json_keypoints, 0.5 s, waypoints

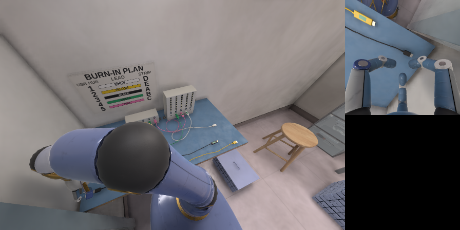R 255 390 855, -1 2 -100, 5 100 2, 30, tips 0 -23 133, 19 11 132, -20 12 132. Base. Camera 14 122 1419, 64 -25 -73, -37 -93 0
{"arm": {"points": [255.7, 387.5, 975.1, 253.7, 365.3, 854.6, 256.2, 415.0, 855.7], "thumb": [0.0, -23.1, 133.0], "index": [19.5, 11.3, 132.4], "middle": [-19.9, 11.7, 132.4]}, "base": [0.0, 0.0, 0.000]}

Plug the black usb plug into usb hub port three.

{"arm": {"points": [248.5, 395.7, 926.0, 247.5, 376.0, 805.6, 247.5, 419.8, 806.4], "thumb": [0.0, -20.1, 132.0], "index": [18.0, 10.3, 131.9], "middle": [-17.9, 10.2, 131.9]}, "base": [0.1, 0.0, 0.000]}
